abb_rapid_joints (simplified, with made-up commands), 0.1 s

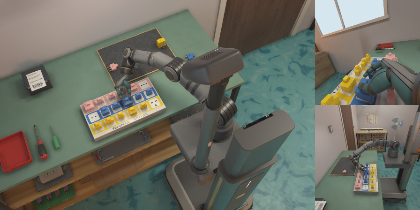R joints -20 70 4 49 52 97 -60, 401 309 74, -84 1 -55, -1 100 3, 8, tips 14 24 104, 16 55 106, 5 34 53. Torso joints 486. Base. Camera -456 517 1415, 48 -21 -85, -44 -90 -3
MoveAbsJ [-19.9,69.9,4.1,49.3,51.8,97.2,-59.5], v10, fine, tool0;
g_MoveTo 7.8;
Set_thumb [14.5,24.3,103.9];
Set_index [16.2,55.4,105.7];
Set_middle [4.7,33.9,53.2];
Set_torso [485.7];
Set_base [0.0,0.0,0.0];

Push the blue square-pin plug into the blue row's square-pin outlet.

MoveAbsJ [-17.5,63.8,2.3,56.5,52.7,96.8,-58.2], v300, fine, tool0;
g_MoveTo 16.4;
Set_thumb [13.5,17.3,103.9];
Set_index [14.2,59.5,105.7];
Set_middle [4.7,33.9,58.2];
Set_base [0.0,-0.1,0.0];
